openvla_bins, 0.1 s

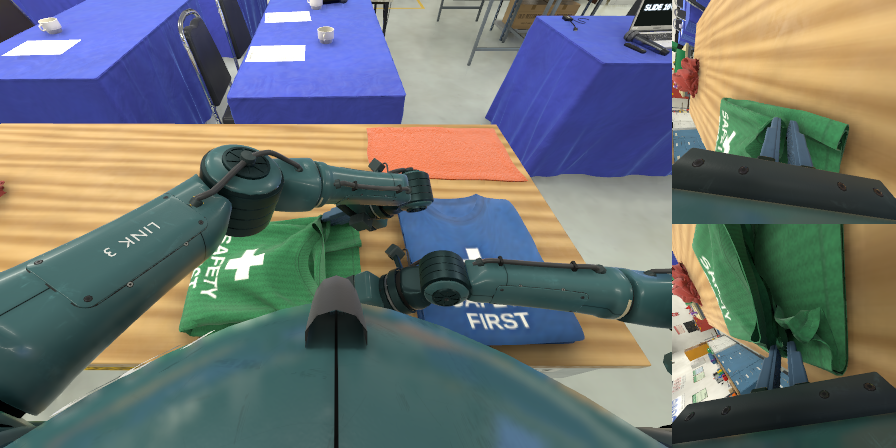R -7 160 485, -76 41 51, 66 46 60, 11. L -13 -12 617, -72 22 66, 67 47 58, 11. Base. Head 0 52. Camera 1314, 0 -62 -79

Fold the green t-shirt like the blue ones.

129 128 128 128 128 128 37 129 128 128 128 128 128 38 128 128 128 128 128
